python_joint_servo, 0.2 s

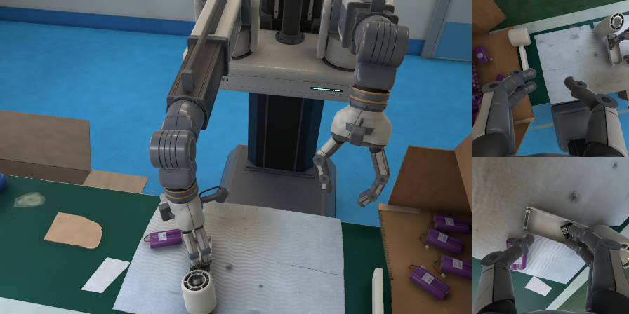R joints -3 91 192 5 -86 -31, 683 -118 791, 9 9 -99, 82 55 12, 51, tips 0 -34 145, 12 36 147, -12 32 147. L joints 0 109 96 3 -85 76, 637 152 964, 40 -6 -91, -25 -97 -4, 45, tips 0 31 145, 12 -30 146, -12 -30 146. Torso joints 508. Camera 1151 61 1503, -72 -14 -68, -18 98 -1
right.servo_j([-0.050, 1.597, 0.192, 0.085, -1.501, -0.543])
right.gripper.move(0.051)
right.move_thumb(0.000, -0.034, 0.145)
right.move_index(0.012, 0.036, 0.147)
right.move_middle(-0.012, 0.032, 0.147)
left.servo_j([-0.005, 1.906, 0.096, 0.061, -1.488, 1.324])
left.gripper.move(0.045)
left.move_thumb(0.000, 0.031, 0.145)
left.move_index(0.012, -0.030, 0.146)
left.move_middle(-0.012, -0.030, 0.146)
torso.move(0.508)

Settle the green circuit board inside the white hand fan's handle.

right.servo_j([-0.051, 1.593, 0.194, 0.084, -1.508, -0.542])
right.gripper.move(0.050)
right.move_thumb(0.000, -0.035, 0.145)
right.move_index(0.012, 0.033, 0.146)
right.move_middle(-0.012, 0.033, 0.148)
left.gripper.move(0.046)
left.move_thumb(0.000, 0.032, 0.145)
left.move_index(0.012, -0.031, 0.146)
left.move_middle(-0.012, -0.031, 0.146)
